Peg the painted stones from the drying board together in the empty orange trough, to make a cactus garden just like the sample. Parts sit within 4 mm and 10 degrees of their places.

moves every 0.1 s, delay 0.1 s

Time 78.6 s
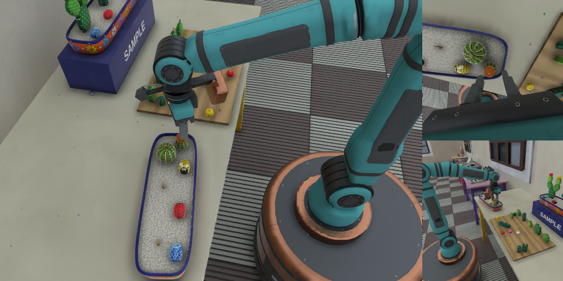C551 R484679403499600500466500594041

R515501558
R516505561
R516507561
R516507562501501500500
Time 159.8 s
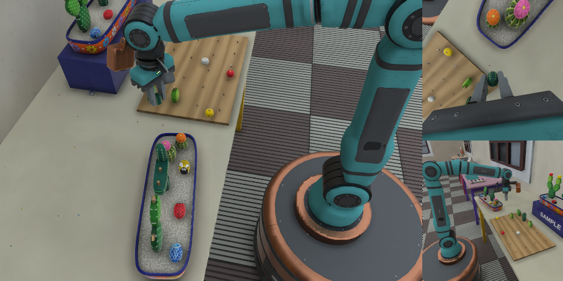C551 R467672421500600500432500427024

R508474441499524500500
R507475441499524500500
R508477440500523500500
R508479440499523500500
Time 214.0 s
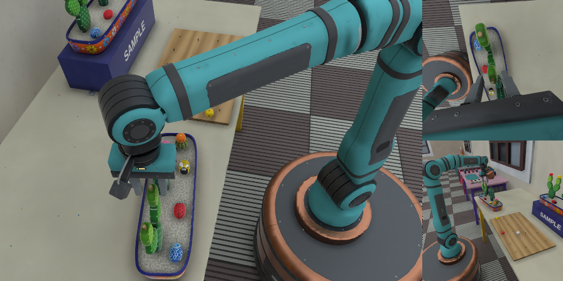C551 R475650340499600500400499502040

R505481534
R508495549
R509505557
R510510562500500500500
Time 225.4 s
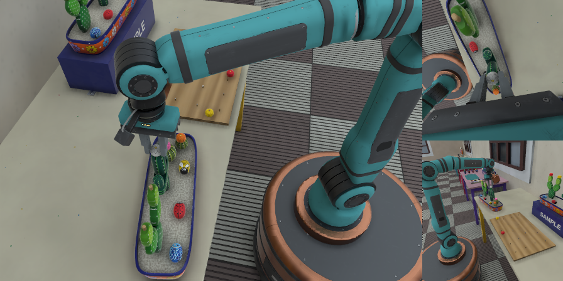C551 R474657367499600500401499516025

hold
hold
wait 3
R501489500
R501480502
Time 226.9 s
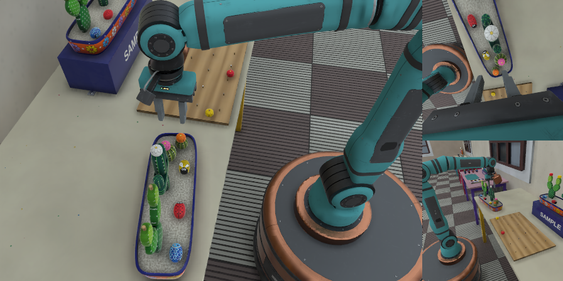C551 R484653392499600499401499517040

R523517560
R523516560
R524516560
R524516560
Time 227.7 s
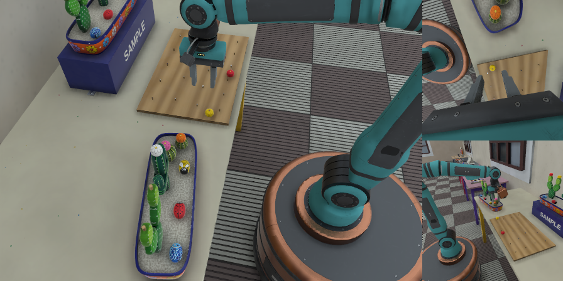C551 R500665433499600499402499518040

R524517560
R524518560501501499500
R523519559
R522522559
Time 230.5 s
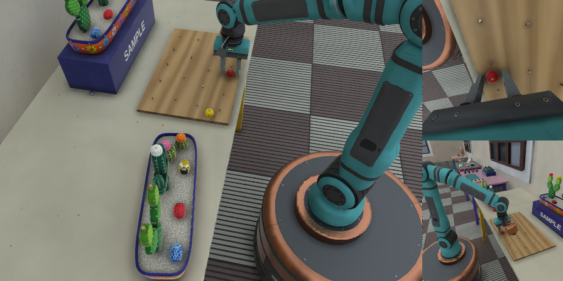C551 R520702486499600500402499520040

hold
hold
R501499499500500500460
hold
hold
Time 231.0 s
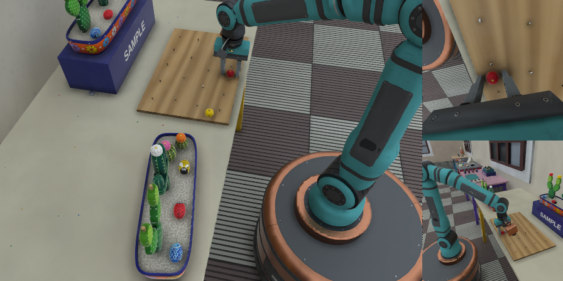C551 R520703486499600500402499520029

hold
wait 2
R500489499
R500477498
R499461493
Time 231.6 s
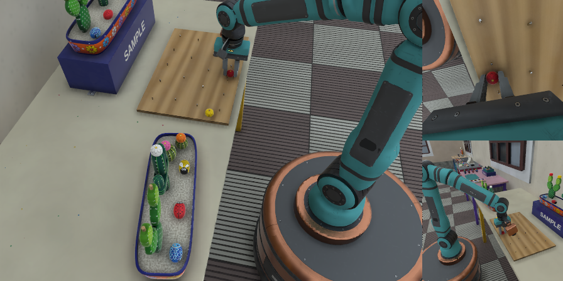C551 R520702486499600500402500520025

R497452486
R494449473
R491453462
R488459452
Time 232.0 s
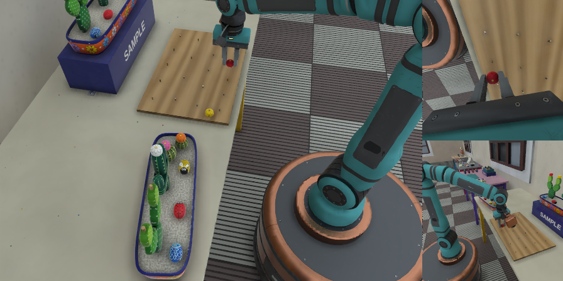C551 R518685480499600500402499520025

R487465447
R486470443
R485474441
R485478440
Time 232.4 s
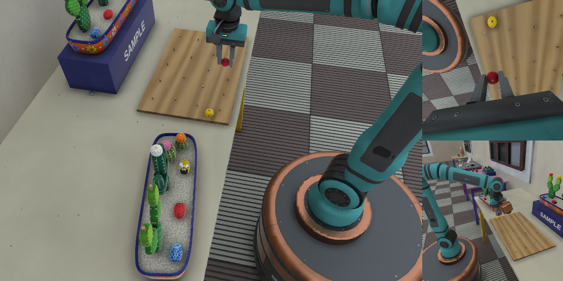C551 R513672461500600501402499520025

R485480439
R484483438
R484484438500499500500
R484485438
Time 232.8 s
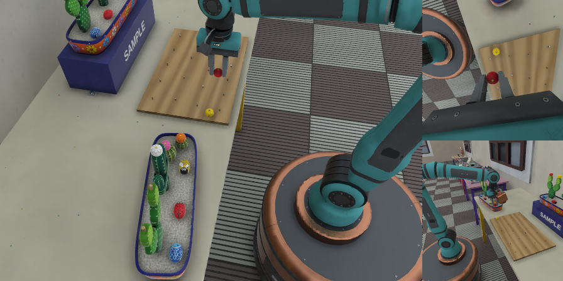C551 R507665439500600501402499520025

R484485438
R484486437
R484486438
R484486438
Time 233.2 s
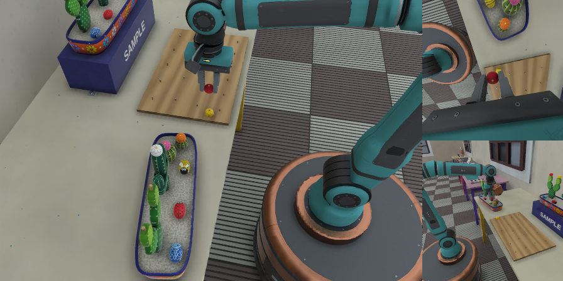C551 R501660416500600502402499519025

R485486438
R484486437
R484486438
R484486438
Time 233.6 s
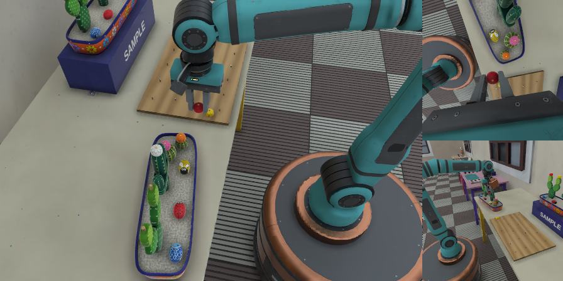C551 R495655394500600502402499519025

R484486438
R484486437
R483486437
R484486438
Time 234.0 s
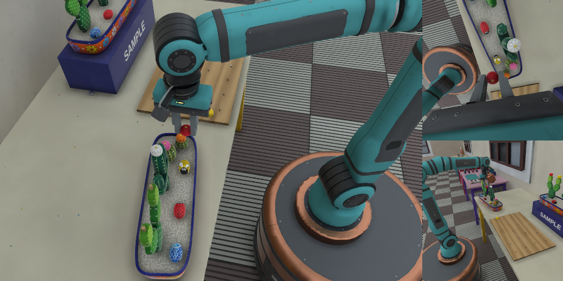C551 R490650374500600501402499519025

R484486438
R484486438
R484486438
R484487438
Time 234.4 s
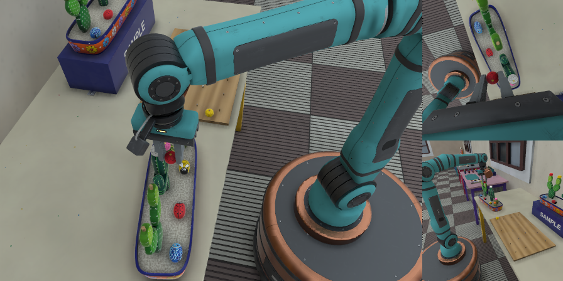C551 R484645351500600501402499519025

R484488439
R485493442
R486498448
R491507463
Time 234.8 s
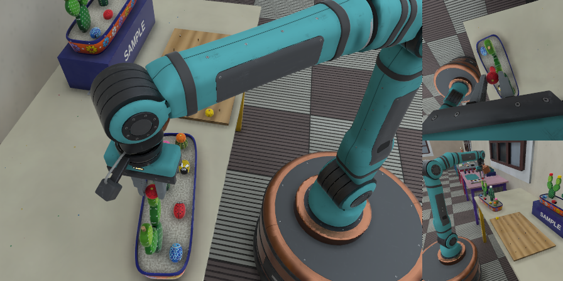C551 R477641327500600501402499519025

R495513479500500500500
R499512492
R500508498
hold
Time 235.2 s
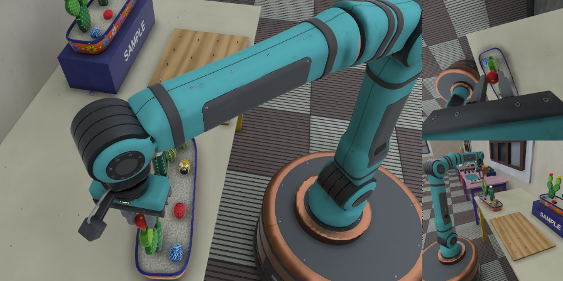C551 R475645318500600501402500519025

hold
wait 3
R501499502
R502499503
hold
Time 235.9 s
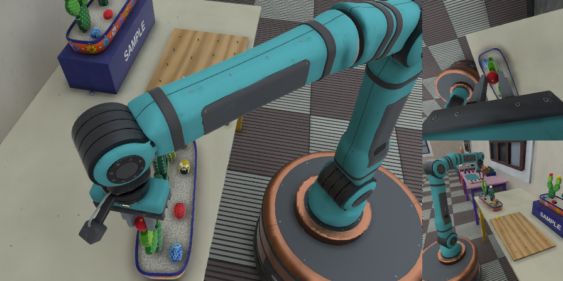C551 R475646319500600501402500519025

hold
R501498501
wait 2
R500499499501500499500
R499500497502500498500
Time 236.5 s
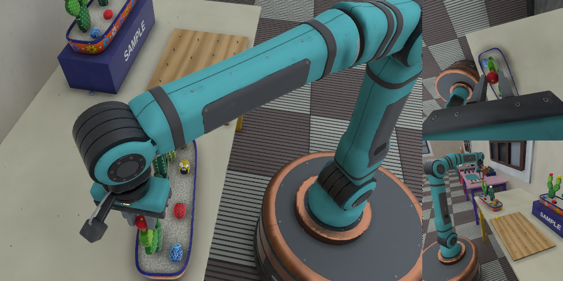C551 R475646319500600502402500519025

R499501497
R500503499501500499500
R502504501
R502507501
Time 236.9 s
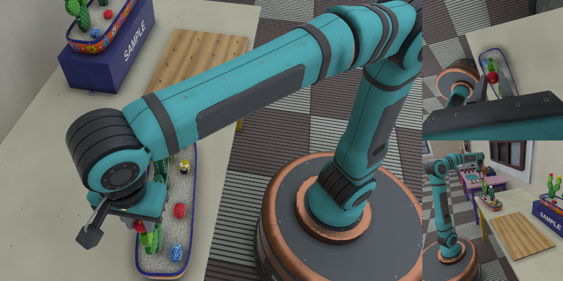C551 R474647318502600503402501519025

R502508502499500501500
R502508504497499501500
R503505505497499502500
R502502504497499501500
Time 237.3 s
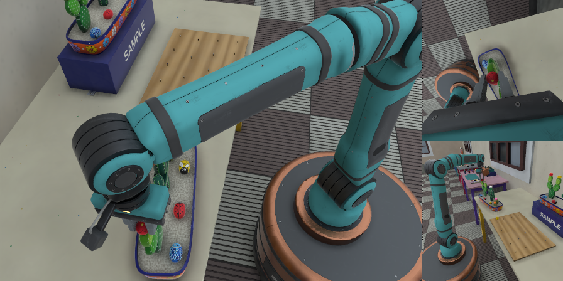C551 R474650319501600501402501518025

R502500502498500501500
R501498501
hold
hold
R502498501500500500515
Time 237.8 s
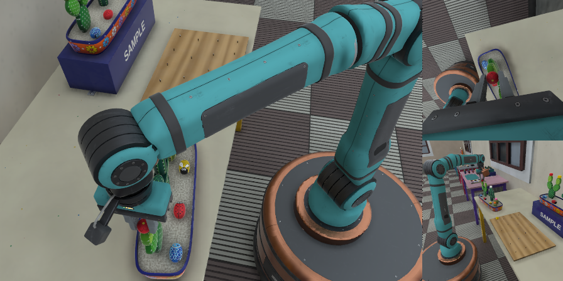C551 R475651319500600499402500518025

hold
hold
R501499501
hold
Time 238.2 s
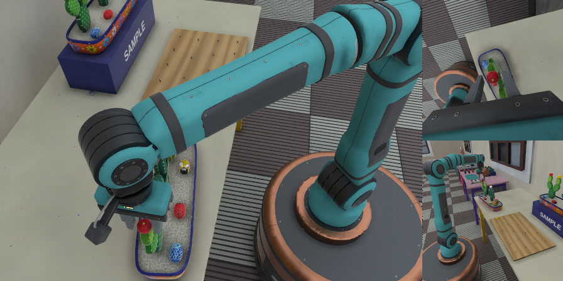C551 R475651319500600499402500518040

hold
R501489501
R501480502
R503474510
R506477520
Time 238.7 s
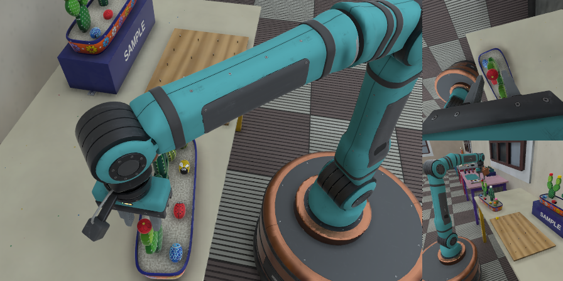C551 R475646320500600499402500518040

R510485537500501500500
R512495550500502500500
R514503559
R514508561500502500500
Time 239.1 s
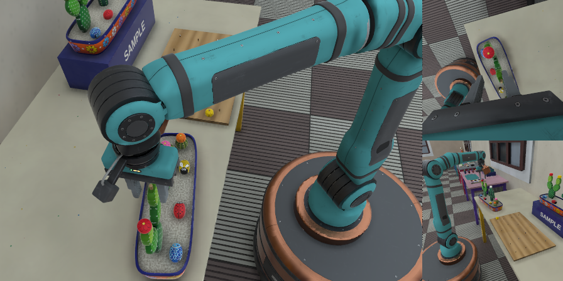C551 R479643336500600499402501520040

R515509561
R515510561501502500500
R515510561501503500500
R514510561501503500500
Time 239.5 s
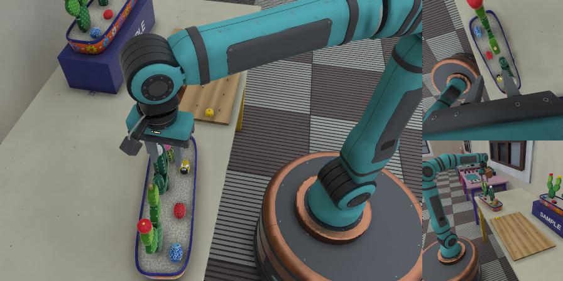C551 R484647358501600499402501522040

R514510562501503501500
R515510562501503501500
R515511561501503500500
R515511561501503500500
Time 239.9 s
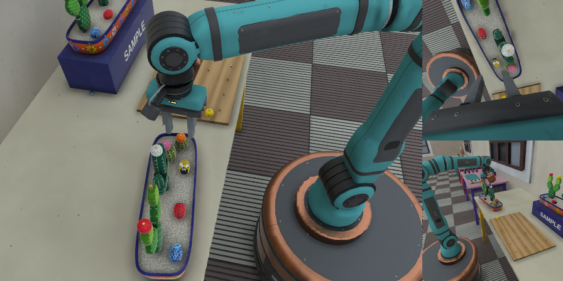C551 R489651380500600499403500526040

R514513560501503500500
R514515560501503500500
R514518559501503500500
R513521559
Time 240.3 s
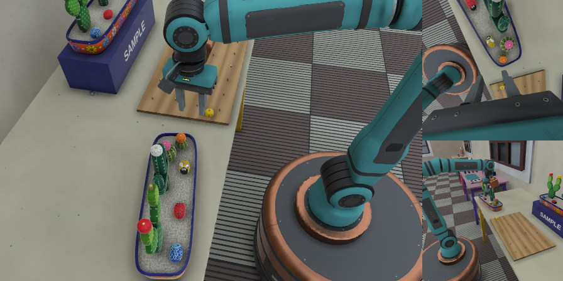C551 R494657402500600499404501529040

R513524557501502500500
R513527556501503500500
R513532552
R512537549501503500500
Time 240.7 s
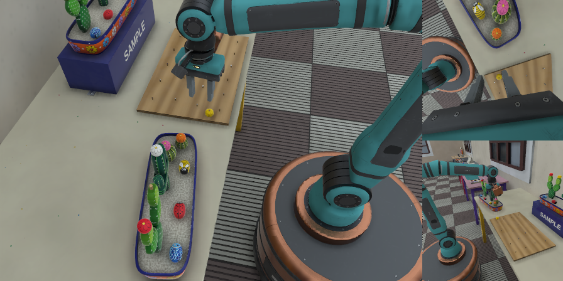C551 R499667423500600499405501532040

R510543543
R508548537501502500500
R507550528
R505548519501501500500
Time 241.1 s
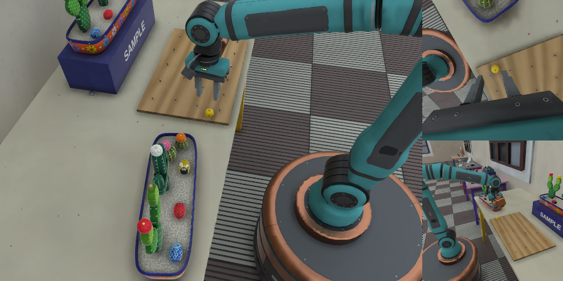C551 R502681435500600499406501534040

R503538510501501500500
R501527504
R501516501
R501509500
